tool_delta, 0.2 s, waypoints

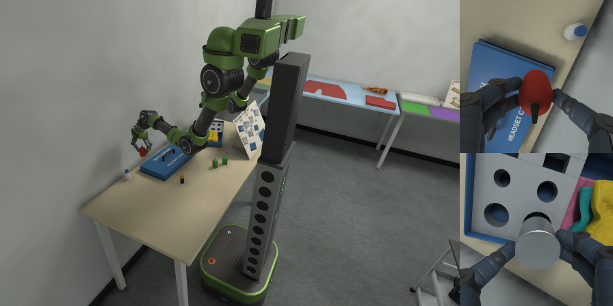R -143 898 1790, 0 100 -1, 34 -1 -94, 45, tips 0 -31 145, 12 30 146, -12 31 147. L -464 843 1237, 1 100 -1, -98 1 19, 32, tips 0 25 145, 12 -24 147, -12 -23 146. Base. Camera 1014, 3 56 83, 100 -6 0

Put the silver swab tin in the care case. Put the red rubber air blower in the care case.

R500500513500500500485t500507499i500494499m500493499 L495498500500500500485t500493498i500507498m500505499 B500500500
